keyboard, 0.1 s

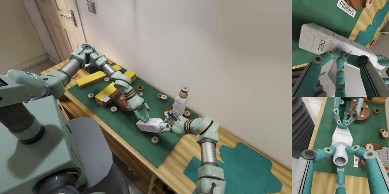R 124 703 428, -52 72 45, 79 22 57, 23, tips 0 -18 145, 16 11 146, -17 11 146. L 31 769 513, 54 70 -46, 84 -43 34, 0, tips 0 6 147, 8 -4 147, -7 -4 147. Base. Camera 898, 3 75 66, 100 -4 0

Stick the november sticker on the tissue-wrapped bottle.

R> x15 L> a1 r1 w1
